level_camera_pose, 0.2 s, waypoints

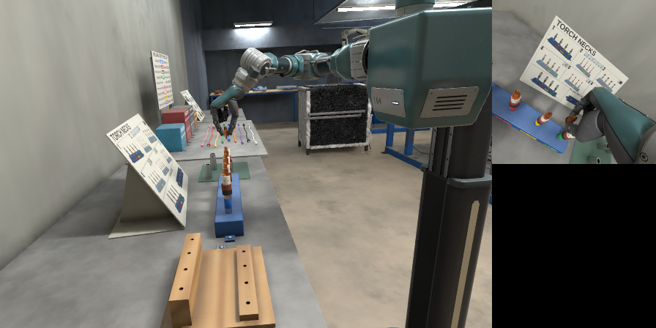R -73 165 913, 0 100 -1, -100 0 -8, 2, tips 15 34 124, 16 57 125, 7 45 64, -10 42 57, -22 41 52. Base. Camera 1180, -2 29 96, 100 5 0
R482541478500600499400500492002t500500500i500500500m500500500r500500500l500500500 B500500500

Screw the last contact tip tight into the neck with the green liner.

R481546489499600499400499492000t501507498i501493498r500499501
